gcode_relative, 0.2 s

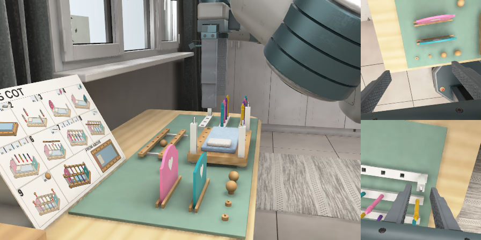R 587 -479 144, 0 0 -100, 1 -100 0, 40. L 438 353 264, 0 0 -100, 0 -100 0, 128. Base. Camera 343 985 374, 25 -94 -24, -97 -25 0

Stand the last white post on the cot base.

T1 G91 G1 X-0.1 Y-0.3 Z-30.5
